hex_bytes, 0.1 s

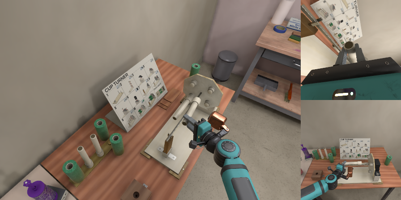R 173 684 477, -52 22 82, -10 -98 19, 25. Base. Camera 948, 1 76 65, 100 -2 0

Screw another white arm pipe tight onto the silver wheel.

7BA6EF8438127D77D3FFF800800800
